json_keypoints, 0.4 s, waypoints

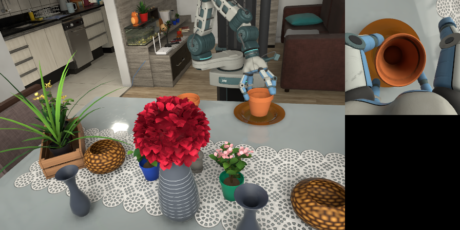R 421 182 890, 41 27 -87, 56 -83 1, 103, tips 0 -61 157, 97 0 156, 0 61 158, -97 0 156. Camera 1474 221 1409, -79 -35 -50, -34 93 -11
{"arm": {"points": [371.5, 149.9, 993.9, 386.9, 233.4, 889.2, 455.2, 131.3, 889.9], "thumb": [0.0, -61.2, 157.3], "index": [97.2, 0.0, 156.0], "middle": [0.0, 60.6, 157.6], "ring": [-97.4, 0.0, 155.9]}}

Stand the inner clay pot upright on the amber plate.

{"arm": {"points": [370.9, 148.6, 984.8, 390.5, 226.8, 880.9, 450.5, 137.2, 880.7], "thumb": [0.0, -52.6, 156.7], "index": [97.1, 0.0, 156.1], "middle": [0.0, 45.5, 156.4], "ring": [-97.1, 0.0, 156.0]}}
